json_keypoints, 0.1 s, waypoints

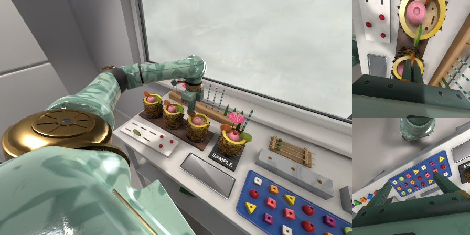R 375 -165 251, 0 1 -100, 0 100 1, 110. L 472 410 158, 2 0 -100, 96 27 2, 4. Base. Head 52 42. Camera 108 65 569, 46 58 -68, 78 -62 0
{"right": {"points": [375.0, -165.9, 371.2, 375.1, -229.9, 250.7, 375.1, -99.9, 251.7]}, "left": {"points": [470.3, 410.4, 278.1, 483.7, 413.1, 158.3, 461.1, 406.7, 157.9]}, "base": [0.0, 0.0, 0.000], "head": [0.901, 0.741]}

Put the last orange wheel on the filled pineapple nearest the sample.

{"right": {"points": [375.8, -165.6, 371.1, 375.8, -230.5, 251.1, 375.8, -100.5, 251.1]}, "left": {"points": [470.4, 410.4, 270.1, 489.5, 414.7, 150.4, 455.3, 405.1, 149.8]}, "base": [-0.1, -0.4, -0.001], "head": [0.899, 0.741]}
